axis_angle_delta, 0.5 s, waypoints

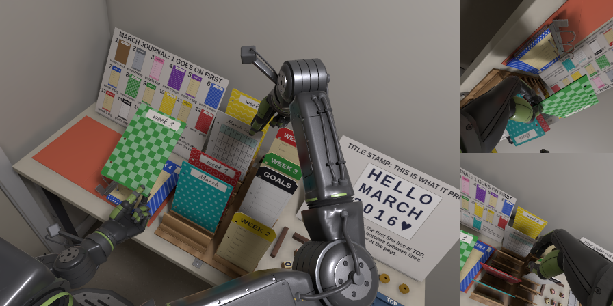R 558 -230 340, -19 20 -96, 98 -2 -20, 16, tips 15 32 124, 24 62 125, 6 62 125, -10 40 66, -21 39 59. L 379 -40 139, 90 -5 43, -43 7 90, 0, tips 16 -39 124, 25 -49 125, 6 -50 125, -10 -43 56, -22 -42 51. Base. Camera 62 -296 824, 62 13 -77, 42 -89 19

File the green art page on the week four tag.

right position: 3.4 -9.5 -5.1; rotation: -0.81 -0.54 0.24 7.4; gripper: 1.5; thumb: 0.0 -0.1 0.0; index: 0.0 0.0 0.0; middle: 0.0 0.0 0.0; ring: 0.0 0.0 0.0; little: 0.0 0.0 0.0
left position: -0.3 -0.6 -3.1; rotation: -0.28 0.96 -0.03 20.0; thumb: 0.3 -3.4 -1.8; index: -0.7 1.8 -0.9; middle: -0.1 1.5 -0.9; ring: 0.0 0.0 0.0; little: 0.1 0.1 0.1
base: 0.0 0.0 0.0
